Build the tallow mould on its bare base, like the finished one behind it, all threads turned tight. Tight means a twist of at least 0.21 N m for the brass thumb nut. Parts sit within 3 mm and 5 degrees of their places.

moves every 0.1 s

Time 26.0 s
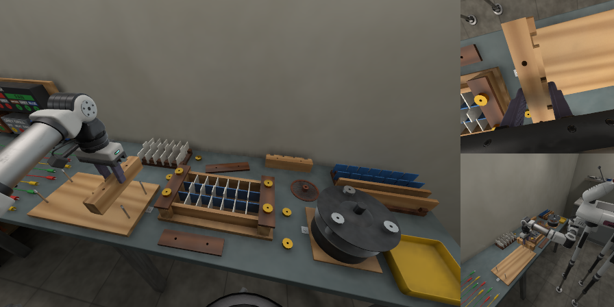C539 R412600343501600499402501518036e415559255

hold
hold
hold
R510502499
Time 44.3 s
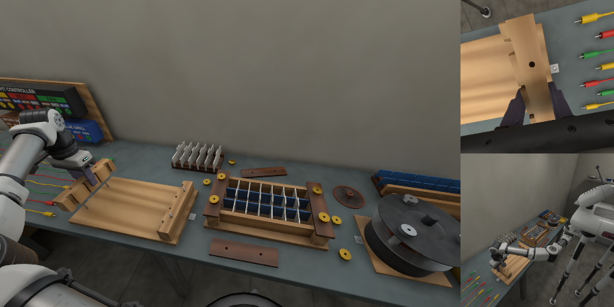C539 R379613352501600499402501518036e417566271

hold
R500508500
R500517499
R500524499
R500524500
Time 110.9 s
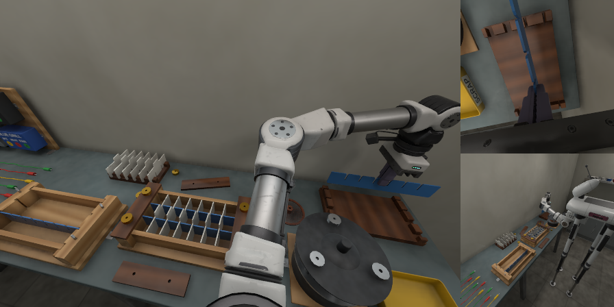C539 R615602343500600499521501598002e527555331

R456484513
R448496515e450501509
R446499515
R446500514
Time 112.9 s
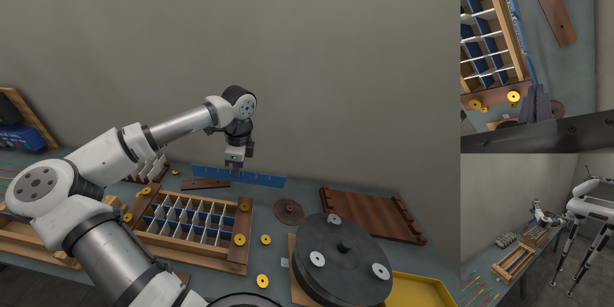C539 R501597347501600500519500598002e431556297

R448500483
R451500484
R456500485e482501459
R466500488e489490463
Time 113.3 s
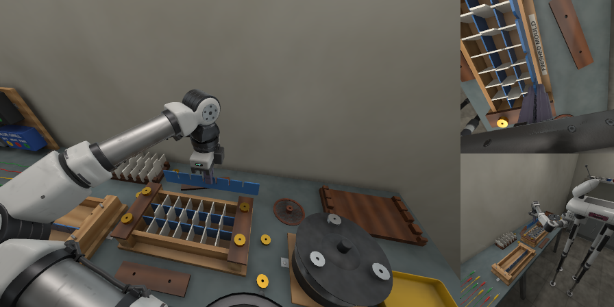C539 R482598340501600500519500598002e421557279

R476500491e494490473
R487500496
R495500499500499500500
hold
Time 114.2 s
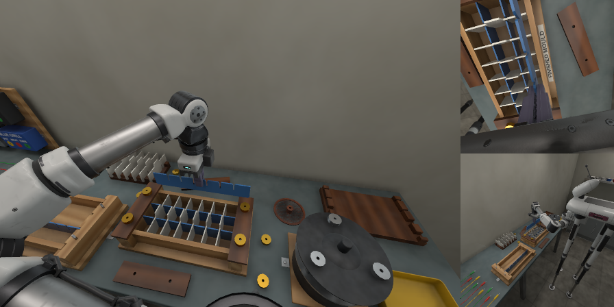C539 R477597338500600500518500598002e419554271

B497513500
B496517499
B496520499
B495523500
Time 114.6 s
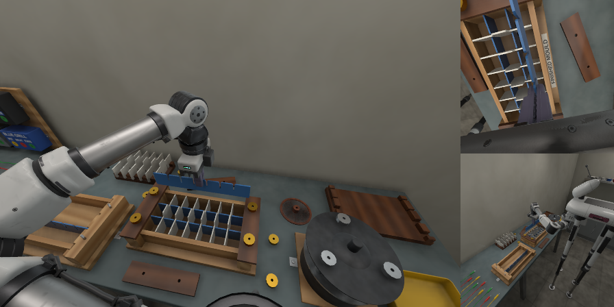C539 R477597338500600500518500598002e419554271

B494526500
B493530499
B493533499
B492535499
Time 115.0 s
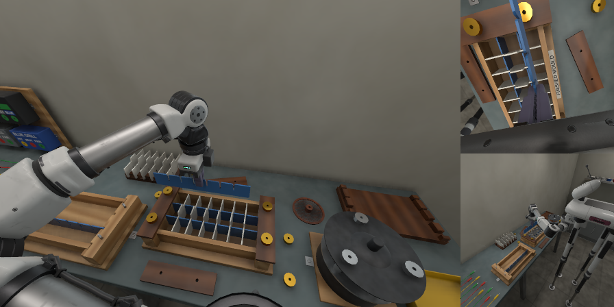C539 R477597338500600500518500598002e419554271

B491537499
B491539499
B491541500
B490543500
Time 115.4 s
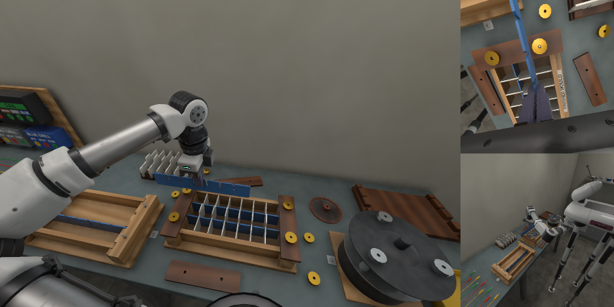C539 R477597338500600500518500598002e417554271

B490545499
B490546498
B490546499
B489547499
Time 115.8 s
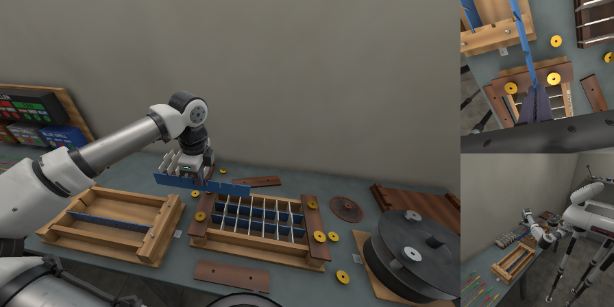C539 R477597338500600500518500598002e419554271

B489547499
B489547499
B490546499
B490545499
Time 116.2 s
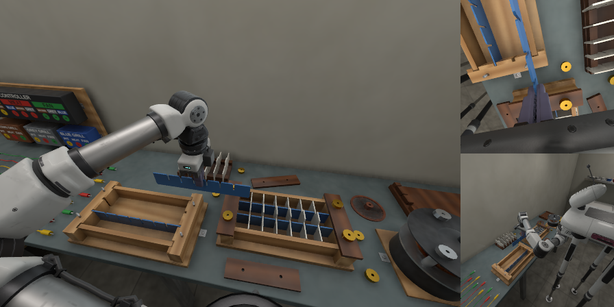C539 R477597338500600500518500598002e417554271

B490544499
B490543499
B491541499
B491539499
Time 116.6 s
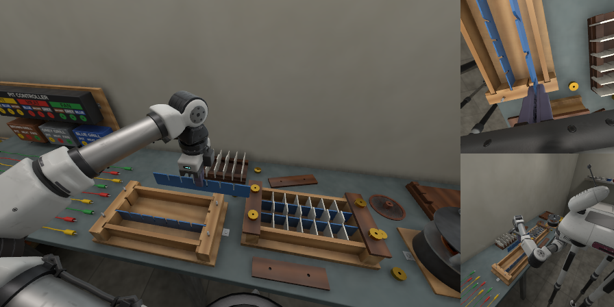C539 R477597338501600500518500598002e420554271

B492537500
B492535500
B493532499
B493529499
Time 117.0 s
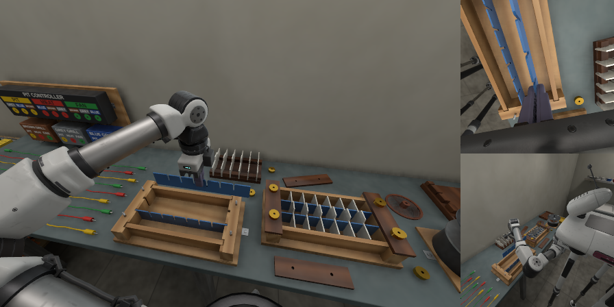C539 R477597338501600500518500598002e420554271

B494526499
B495523500
B496520500
B496516500
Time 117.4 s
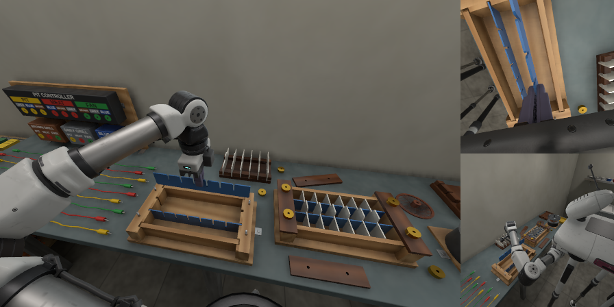C539 R477597338501600500518500598002e420554271

B497512499
B498508500
B499505500
hold
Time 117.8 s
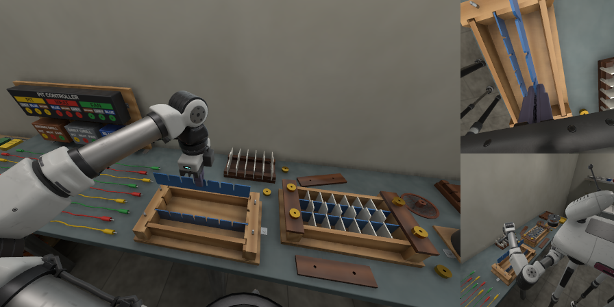C539 R477597338500600500518500598002e419554271

hold
hold
R501511498
R502523495500499500500
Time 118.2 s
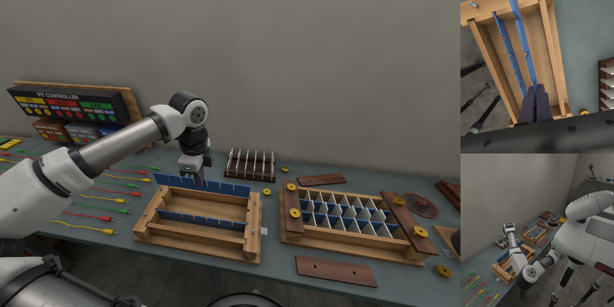C539 R477599338500600500518500598002e419555271

R503528495
R502526496500499500500
R501521498
R500515499
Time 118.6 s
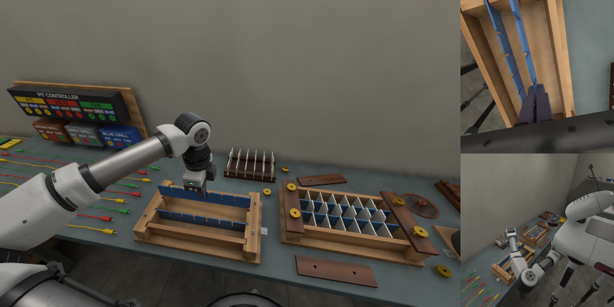C539 R478609336500600500517500599002e418560271

R500510500
R500508500
R500510500
R500514500
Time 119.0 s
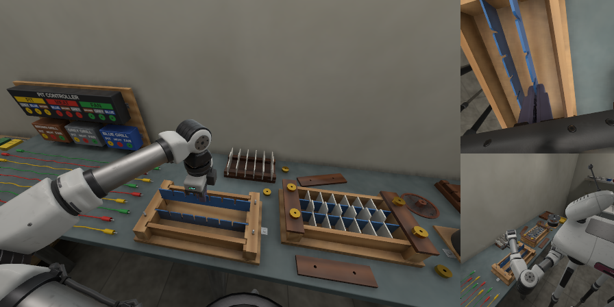C539 R478613337500600500517500599002e417562271

R500517500
R500519500
R500520500
R500518500
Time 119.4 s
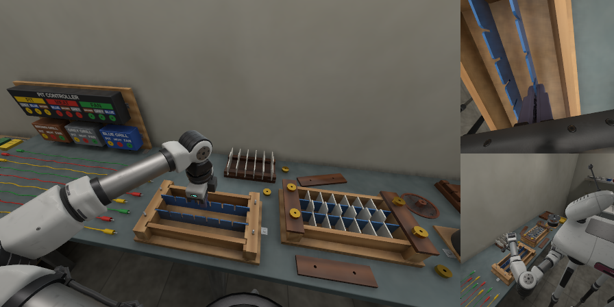C539 R478621337500600500517500599002e417565271

R500511500
hold
hold
R500501500500500500516
hold
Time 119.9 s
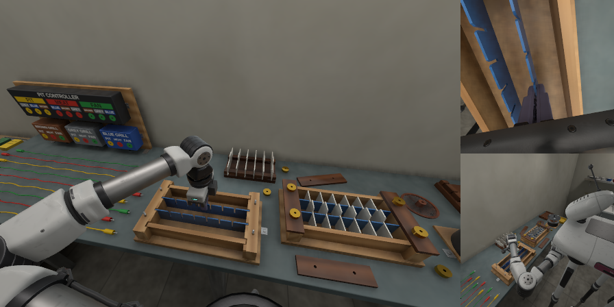C539 R478624337500600500517500599002e417567271

hold
hold
hold
hold
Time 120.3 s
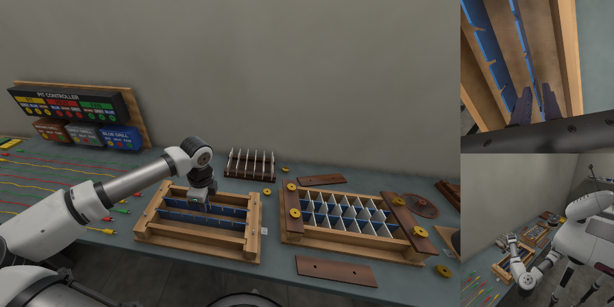C539 R478625337500600500517500599018e416567271

R500489500
R500477500
R500465500
R503460502500501500500
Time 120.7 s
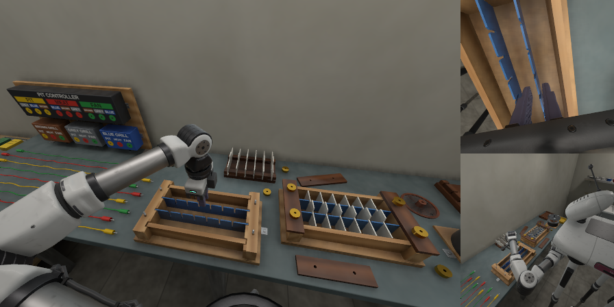C539 R478616337500600500517500599018e417563271

R512466509500507500500
R521477516500514500500
R527489521500518500500
R528497522500519500500
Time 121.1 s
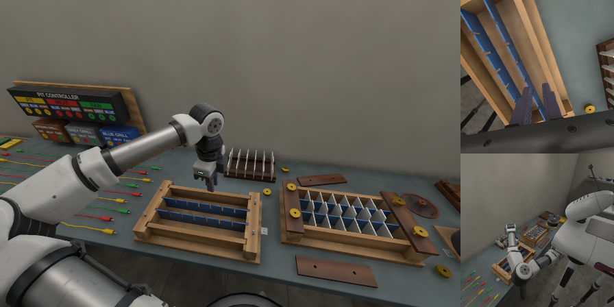C539 R487606343500600500536500593018e421558280

R528501522500519500500
R528502522500520500500
R528502522500520500500
R528502522500519500500
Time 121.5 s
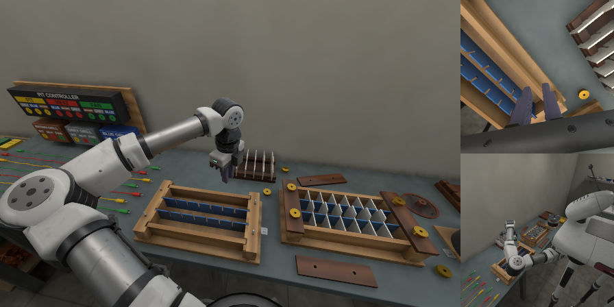C539 R499606352500600499561501579018e429559295

R528502522500519500500
R528502522501519500500
R527501522501519500500
R527501522500519500500
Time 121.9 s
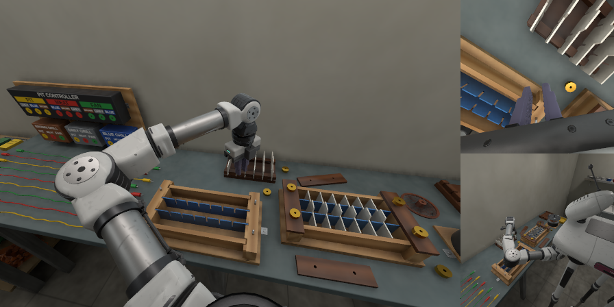C539 R510607362500600499580500559018e438560307

R528501522500519500500
R528502522500519500500
R528501522500519499500
R528501522501519499500
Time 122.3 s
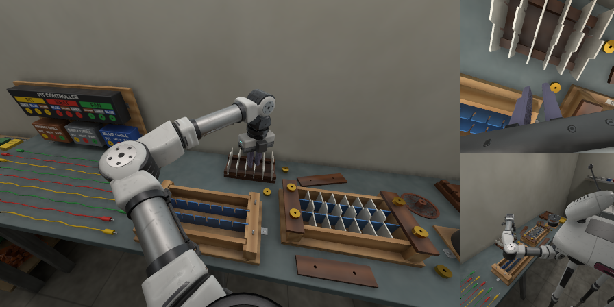C539 R520608370500600499592501538018e449562318

R528501522501519500500
R528501522501519500500
R528501522500519500500
R527502522500519500500
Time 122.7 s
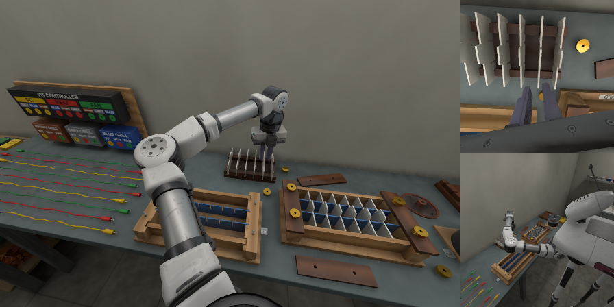C539 R534608380500600498600500508018e461563326

R526501521501518500500
R524501519501516500500
R519500514500513500500
R513501510500509500500
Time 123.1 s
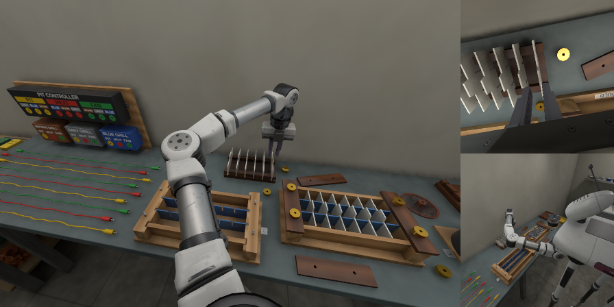C539 R543609387500600498599500486018e473564331

R506500505501505500500
R502500502
hold
R500500500
R500502500
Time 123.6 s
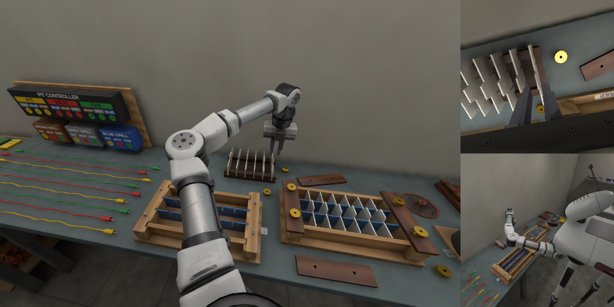C539 R544609388500600499599500483018e475564332

R500509500
R500517501
R500521501
R500520500
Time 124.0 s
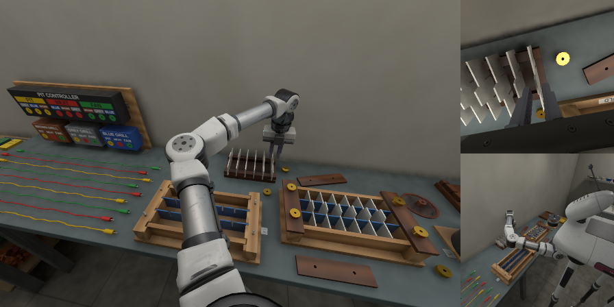C539 R544614388500600499599500484018e474566333

R500518500
R500516500
R500511500
hold
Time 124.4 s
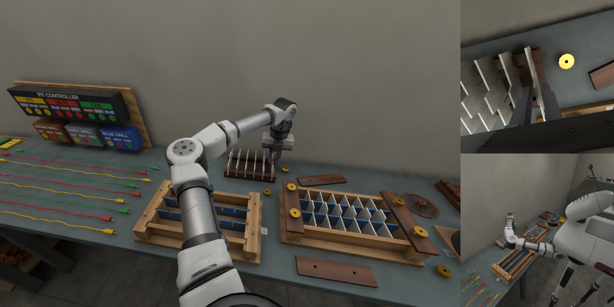C539 R544621388500600499599500484018e474570333

hold
hold
R500500500500500499482
hold
hold
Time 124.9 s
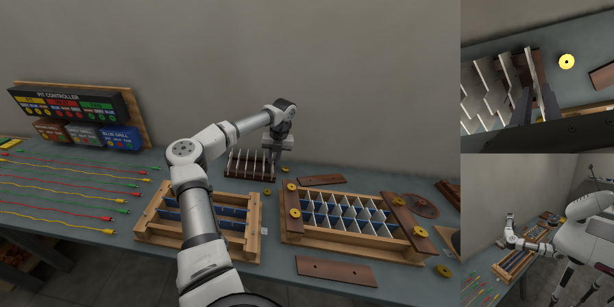C539 R544621388500600499599499484018e473570333

hold
hold
hold
hold
hold
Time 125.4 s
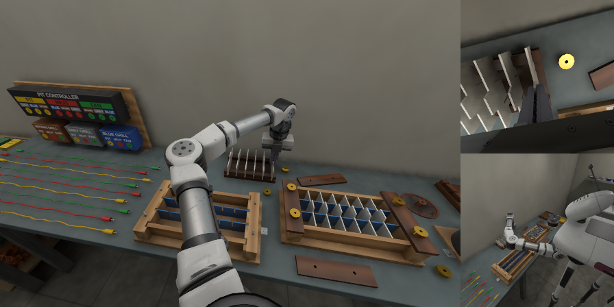C539 R544621388501600499599499484002e473570333

R500489500
R500478500
R500466500
R499459499
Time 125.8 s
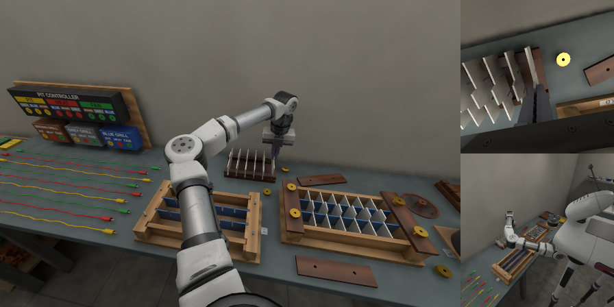C539 R544615388501600499599499484002e474566332

R496453495
R492454487
R483469474
R474486462
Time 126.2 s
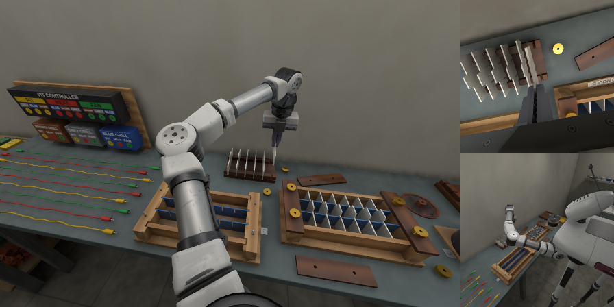C539 R541597385501600500599499484002e470557329

R469498456
R469501454e456488471
R469503454e458486468
R469503453
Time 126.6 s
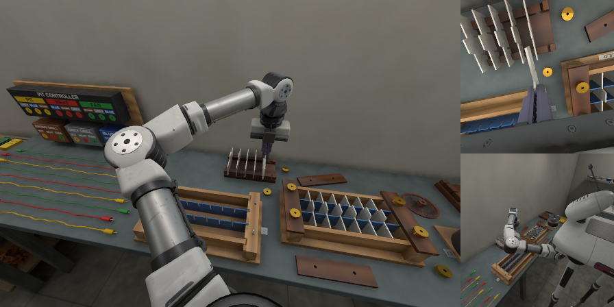C539 R527595364500600501599500483002e452553318

R469503453
R469503454
R468502454
R469502454
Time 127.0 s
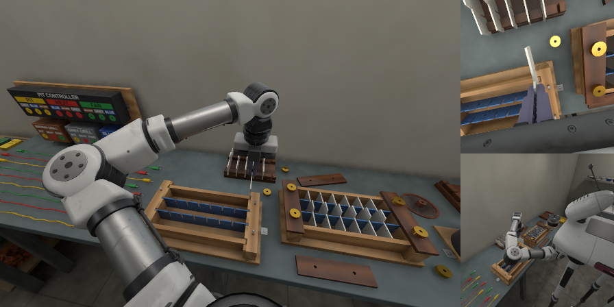C539 R514596345501600501599499483002e436555303

R471502457
R474502461
R479502469e482503469
R485501478e489495474
